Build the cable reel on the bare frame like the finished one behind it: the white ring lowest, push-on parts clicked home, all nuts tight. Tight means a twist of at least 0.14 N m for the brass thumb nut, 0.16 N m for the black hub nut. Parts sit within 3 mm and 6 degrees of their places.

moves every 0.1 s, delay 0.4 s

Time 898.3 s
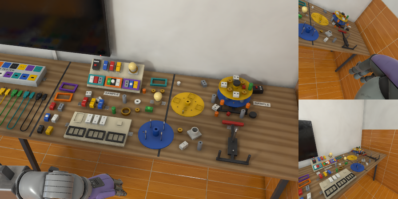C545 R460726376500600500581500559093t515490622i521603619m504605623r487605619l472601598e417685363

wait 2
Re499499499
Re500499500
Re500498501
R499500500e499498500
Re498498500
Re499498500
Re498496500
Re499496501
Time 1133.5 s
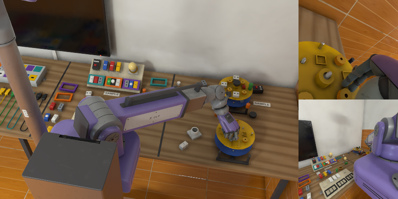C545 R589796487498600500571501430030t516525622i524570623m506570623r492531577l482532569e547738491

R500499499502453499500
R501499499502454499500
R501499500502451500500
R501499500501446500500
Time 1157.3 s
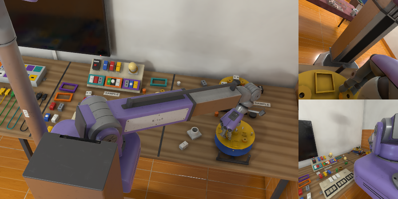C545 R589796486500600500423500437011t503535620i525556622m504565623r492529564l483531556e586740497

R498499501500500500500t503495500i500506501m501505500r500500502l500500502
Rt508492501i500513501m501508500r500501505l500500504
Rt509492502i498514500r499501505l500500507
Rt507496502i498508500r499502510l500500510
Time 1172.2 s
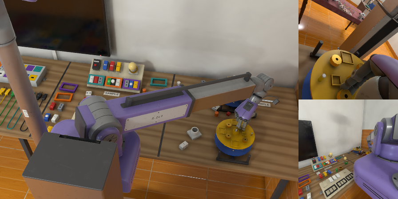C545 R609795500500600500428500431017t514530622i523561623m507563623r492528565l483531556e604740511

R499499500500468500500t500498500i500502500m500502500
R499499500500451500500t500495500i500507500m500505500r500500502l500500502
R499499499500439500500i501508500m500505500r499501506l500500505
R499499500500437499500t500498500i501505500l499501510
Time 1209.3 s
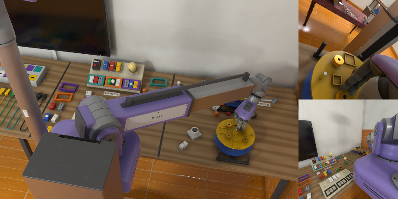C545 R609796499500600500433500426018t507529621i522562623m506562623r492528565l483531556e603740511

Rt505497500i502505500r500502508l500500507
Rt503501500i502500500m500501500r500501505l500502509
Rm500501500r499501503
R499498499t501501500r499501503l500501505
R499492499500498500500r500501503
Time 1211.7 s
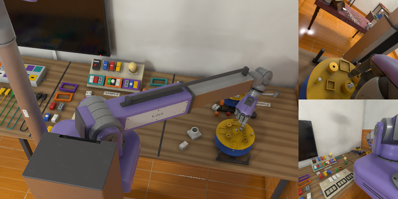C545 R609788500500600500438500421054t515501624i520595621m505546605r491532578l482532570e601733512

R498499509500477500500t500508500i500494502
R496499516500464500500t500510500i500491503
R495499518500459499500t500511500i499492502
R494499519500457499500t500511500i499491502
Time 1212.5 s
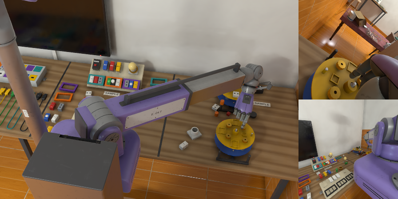C545 R608788504500600500473500404050t515501622i515595621m506537587r491532578l482532570e591733519

R495499519500457499500t500504500i500489500
R495499519501458499500t500504500i500491500
R495500518501457500500t500506500
R495501518501457500500t500507500i500495500
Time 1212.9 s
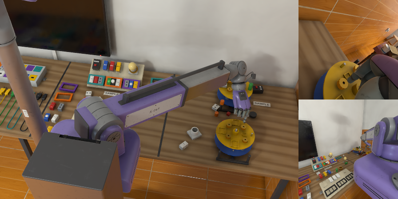C545 R607788511499600500529500404033t515512622i515584623m506537587r491532578l482532570e575733523

R495502518501457499500t500507500i500497500
R495503518501456499500t500501499i500494499
R495504518501456500500t501512496i502484497m500498497r500499497l501500498
R496505518501457500500t500503500i500501500m500499500r500499500l501500500
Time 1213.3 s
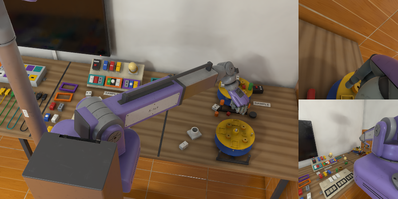C545 R605787518500600499571500430023t515517622i515573623m506537587r491532578l482532570e562732519

R496507518502457500500
R496511518502457500500m500501501r500500501
R496515518502457500500
R497522517502458500500
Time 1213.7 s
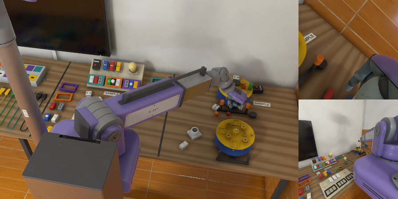C545 R604789526500600499599500487010t515525621i516564622m506536586r491532578l482532570e556733512

R497530516501461500500
R498534513501469500500
R498533508501481500500
R499526503502491501500
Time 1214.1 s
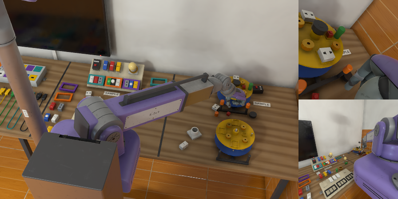C545 R602793533500600499591501541011t515526622i515569623m506536587r492531579l482532570e558737505

hold
hold
R499499500500500500500
hold
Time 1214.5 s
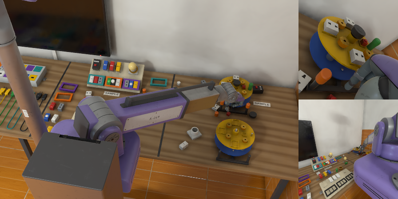C545 R601805538501600499566500575011t515526622i515569623m506537587r492531579l482532570e565747503

hold
hold
hold
R500499500
R501499501
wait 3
R499507499
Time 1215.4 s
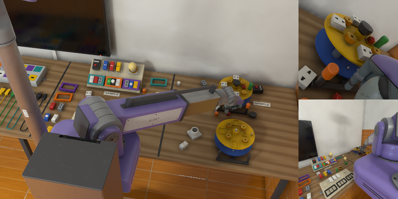C545 R601809539500600500564500577011t515526622i515569623m506537587r492531579l482532570e566750502

R499513499
R498515498
R498511498
R497507496
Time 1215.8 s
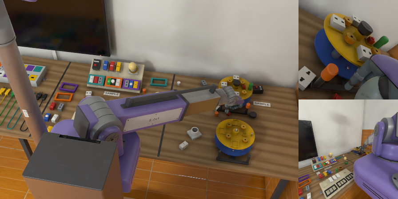C545 R602809539500600500564500577011t515526622i515569623m506537587r492531579l482532570e566750503

R496503495
R495500493
R495499494
R498499497
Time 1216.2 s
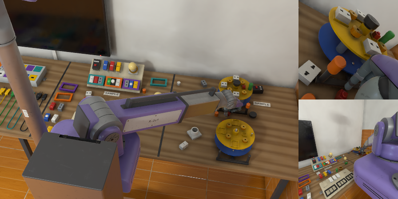C545 R601814538500600500564500577011t515526622i515569623m506537587r492531579l482532570e566755502

R501499501
hold
R500499502
hold
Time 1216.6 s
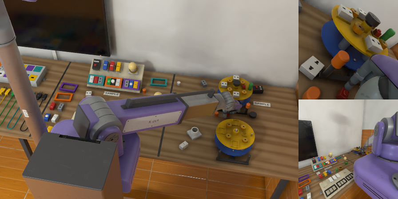C545 R599814536500600500564500577011t515526622i515569623m506537587r492531579l482532570e564755500

hold
hold
R501500500t500505500i500497500
R501502501t500506500i500496500
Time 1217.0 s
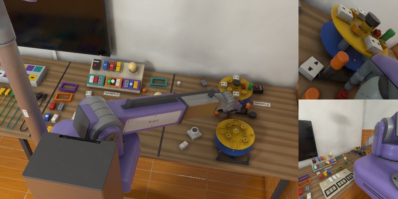C545 R600814537500600500564500577011t515526622i515569623m506537587r492531579l482532570e565755501

R501502501t500506500i500496500
R500502501t500505500i500496500
Rt500505499i501495499
Ri501495499
Rt500500499i500501500
Rt500504498i500496499m500499499r500500498
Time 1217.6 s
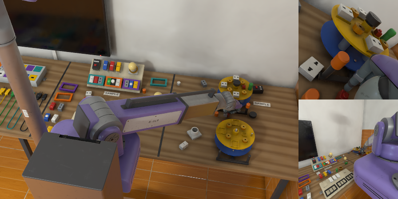C545 R600815537500600500564500577004t515532622i515565623m506537587r492531579l482532570e565756501

Rt501509497i501491499m500498496r500499496l501499497
Rt501510497i501490498
Rm500498496r500499496l502499496
Rt501510497i501490498m501498496r500499496l502500496
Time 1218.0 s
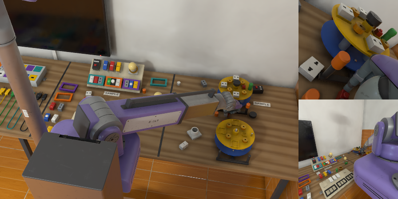C545 R600815537500600500564500577001t515534622i516563622m506537587r492531579l482532570e565756501

Rm501499496r500499496l502500496
R500493500m501499496r500499496l501499496
R499482500m500499496r500499496l500499496
R500468498500498500500m500499496r500499496
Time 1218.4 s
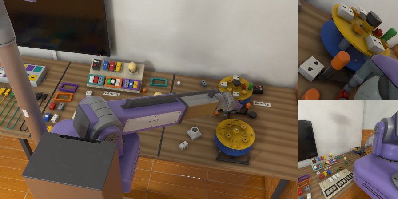C545 R600815537500600500564500577000t515535621i516562622m506534583r492530575l483531567e565756501

R500454496500495500500m500499496r500499496l500500498
R502448489500487500500m500499496r500499496l500501498
R504448481500476500500
R506458472500466500500t502511496m500500497r500500496l500501498
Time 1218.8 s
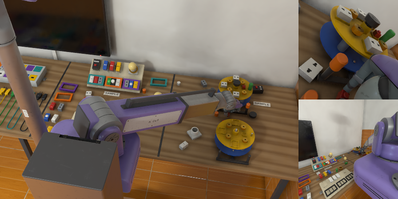C545 R600814537500600500564500577000t515535622i516561622m507533578r492529572l484530562e565754501

R507469468500460500500
R507481467500458500500
R507488466500458501500m500501498r500501498
R507494466500458501500
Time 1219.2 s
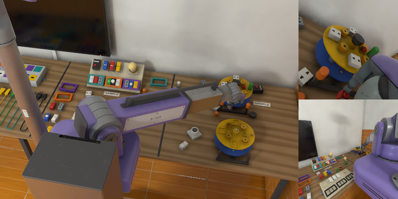C545 R601795534500600500551500586000t515535622i516561622m507532573r492528567l483531558e568739496

R507497466500457501500
R507499467500457501500
R508500466500457501500
R508500466499458501500
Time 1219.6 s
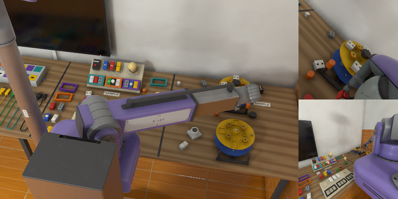C545 R603786523501600500508500600000t515535622i516561622m507532571r492528565l483531557e583731485

R507500466499458501500
R507502467499458501500
R507506467499457500500
R506512472499464500500
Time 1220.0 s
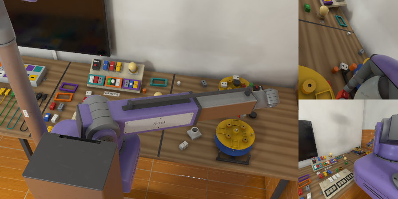C545 R605785509501600501448500585000t515535622i516561622m507533570r492529564l483531556e599731480

R503519480499475501500
R501520489499486501500
R500513496
hold
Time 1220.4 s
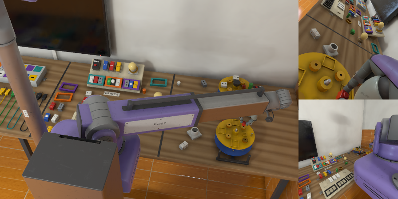C545 R608786498500600501414500551000t515535622i516561622m507533570r492529564l483531556e610732480

hold
hold
R500502500499502500500
R500504500499503500500
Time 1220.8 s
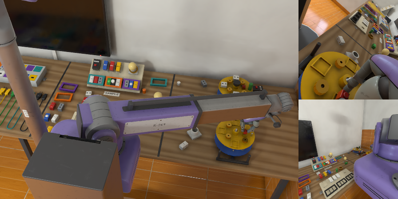C545 R609792491499600501403499523000t515535622i516561622m507533570r492529564l483531556e613737481

R500506500
R499505500
R499503500
hold
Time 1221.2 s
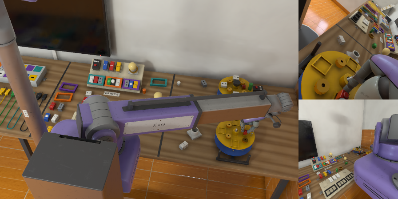C545 R609793491499600500403499524000t515535622i516561622m507533570r492529564l483531556e613738481

hold
hold
Rt501505498i501495499
R499498500t500499500i500499500r500500501
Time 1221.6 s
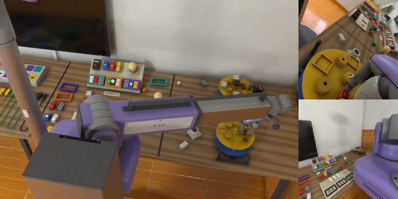C545 R609795491499600499403499525000t515535622i516561622m507533570r492529564l483531556e613740481

Ri500501500r500500501
Rr500500499
Rt500500499i500501500r500500499
Rt500499500i500501500
Rt500495500i499505501m500500501r500500501
Rm500502505r500500503l500500502
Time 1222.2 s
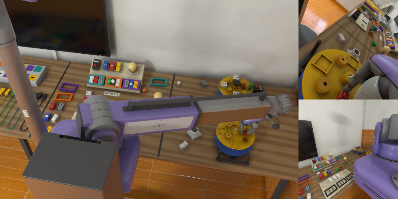C545 R609795491499600499403500525000t515533622i516562622m507533570r492529565l483531557e613740481

Rm500501510r499501509l499501507
Ri500501500m499502512l499500507
Rr499502508l500500509
R500494500m500501503r500502505l500501508
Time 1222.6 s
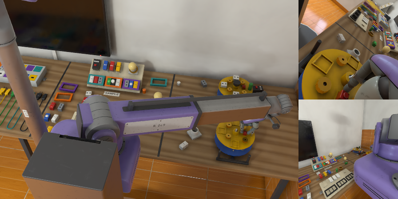C545 R609795491499600499403500525001t515532622i516563622m507533570r492529565l483531557e613740481

R500486500m500501503
R499479500m500501503r500501502
R498476500
R499480500m500501502l500500501
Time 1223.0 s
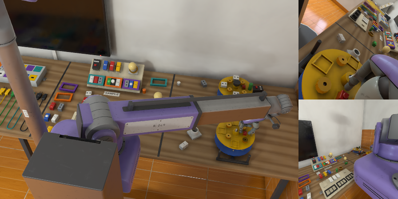C545 R609795491499600499403500525008t515528622i515567623m506535582r491530574l482531564e613740481

Rl500500501
R499496500
R499499500
hold
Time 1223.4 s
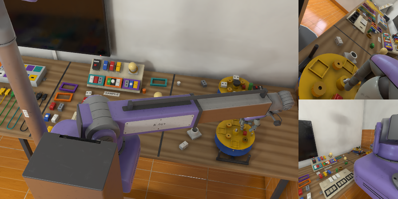C545 R609790491499600499403500525008t515528622i515567623m506536585r492532578l482532570e613734481

Ri500501500
Rt514504501i500511501m499503507r500500501
Rt538523493i502539495m498525529r498507516l499501505
Rt549542479i505558482m496572534r493546539l492520526
Rt536556463i507557472m498597511r492585530l481558529
Rt504557457i508535476m500586483r494594501l477578508
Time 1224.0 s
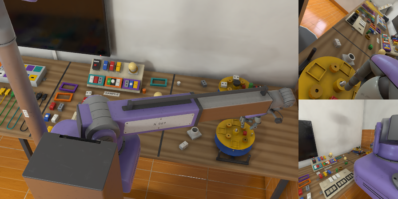C545 R609786491499600499403500525009t515528622i515568623m506537587r491532578l482532570e613732481

Rt491538469i507515487l485564489
Rt492517484m501510492l495531485
Rt497502499i499493507m500493505r499509492l501510492
Rt498486510i492465523m499460521r500486510l501499501
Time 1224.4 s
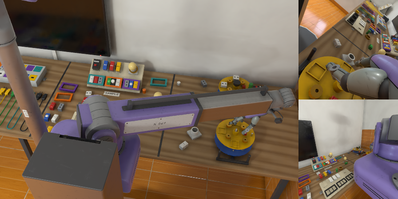C545 R609786491499600499403500525032t567565604i519623609m503601624r486572617l475552596e613732481

Rt489472514i491434526m500419510r503438518l504470515
Rt477460509i495425515m502407482r506409498l514433507
Rt469458497i499449502m503435470r507418471l518426485
Rt475469495i501477497m502470471l511448472
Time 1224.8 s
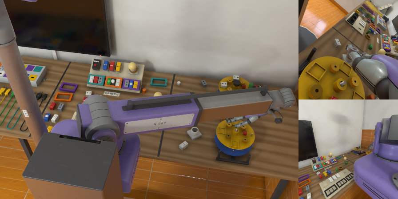C545 R609786491499600499403500525021t560601575i524633600m504639607r483636599l460615586e613732481

Rt486483495i500493498l508479476
Rt493493496m500496493r502495492
R499499501501502500500r501497493l503499495
R495499509504511499500t498498498i501496499
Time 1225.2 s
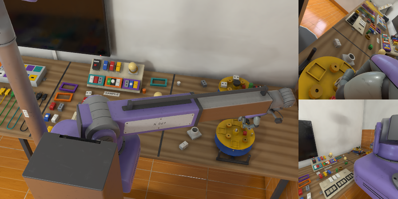C545 R609786491499600499403500525000t532557585i517557621m506542597r489541596l473543589e613732481

R491499519508521498500l501500498
R486499529511531496500
R483500535513536495500t499500500i500499500r500500499
R481499538514539493500
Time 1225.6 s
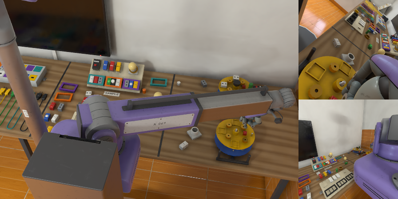C545 R609786491499600500404499527000t522545581i517553620m506536587r491532580l480532572e613732481

R481499539514540491500
R480499539513541489500
R480499540511541488500
R480499541510540487500
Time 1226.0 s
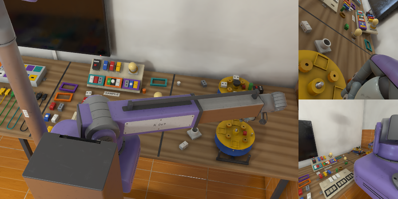C545 R604786503507599512421498562000t521545580i518550619m506536587r491531578l481532571e603732477

R480499542508540485500
R480502541505540484500
R481502540503539484500
R484503533502532486500
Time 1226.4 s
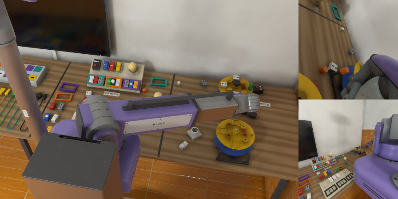C545 R599786519529594516463495593000t521545580i518550619m506536587r491531578l481532570e578733477

R488503527502524489500
R490505522501518491500
R491505521500517492500
R491509521499517493500
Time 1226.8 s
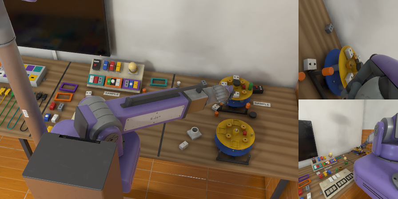C545 R594787531549587502507494600000t521545580i518550619m506536587r491531578l481532570e550736490

R492516522498519493500
R492522523498521492500
R493527522498520491500
R495533517498515493500
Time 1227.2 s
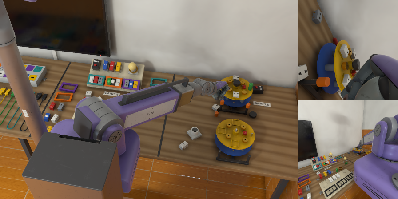C545 R590789541558580486536490593000t521545580i518550619m506536587r491531578l481532570e537741504

R497535511499510496500
R498534505500506498500
R499525501
R500513499
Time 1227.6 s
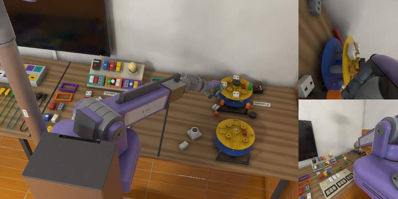C545 R587798549560574469557489581000t521545580i518550619m506536587r491531578l481532570e529750520

R500503499
hold
hold
R500505499
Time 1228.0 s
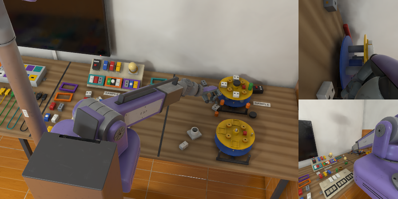C545 R587809551559572464562487577000t521545580i518550619m506536587r491531578l481532570e527763528

R500511499499499500500
R499512499
R498508500500500500500
R493504501
R489501501
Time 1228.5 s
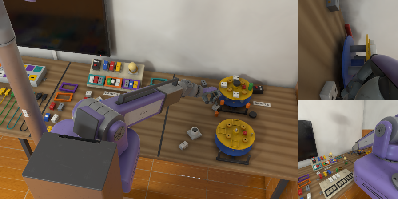C545 R586811551559572464562488577000t521545580i518550619m506536587r491531578l481532570e527764528

R486501502
R486501502
R486501503
R487501503
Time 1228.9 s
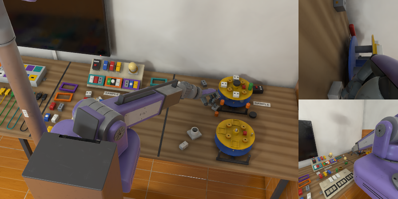C545 R585814551560572464562488578000t521545580i518550619m506536587r491531578l481532570e527767528

R486501503
R487501502
R489499502i500498499
R492496501
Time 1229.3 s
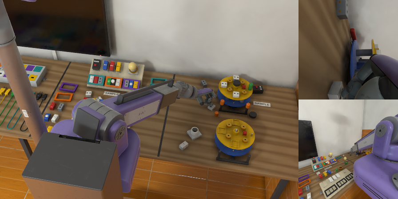C545 R580814552560572464562488578000t521545580i518550619m506536587r491531578l481532570e522767529

R496490501
R498485500i500499500
R500488500i500499500
Ri500500501
